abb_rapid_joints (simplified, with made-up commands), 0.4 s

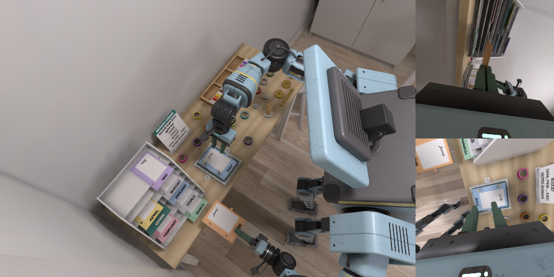R joints 125 24 -95 91 -82 74 2, 545 -41 214, 11 23 -97, 91 -42 0, 30. L joints 53 72 -86 124 96 51 44, 426 246 73, 90 -43 1, 0 2 100, 2. Torso joints 413. Base. Camera 417 404 1224, 16 -42 -89, -98 -18 -9
T_ROB_R: MoveAbsJ [125.5,24.0,-94.5,91.1,-81.8,74.5,1.8], v10, fine, tool0;
T_ROB_R: g_MoveTo 30.0;
T_ROB_L: MoveAbsJ [53.5,72.1,-86.1,124.1,96.2,50.6,44.0], v10, fine, tool0;
T_ROB_L: g_MoveTo 2.0;
Set_torso [412.8];
Set_base [0.0,0.0,0.0];

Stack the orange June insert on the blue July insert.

T_ROB_L: MoveAbsJ [52.8,61.5,-88.2,133.0,108.0,56.9,20.6], v300, fine, tool0;
T_ROB_L: g_MoveTo 2.9;
Set_base [-0.1,0.2,0.0];
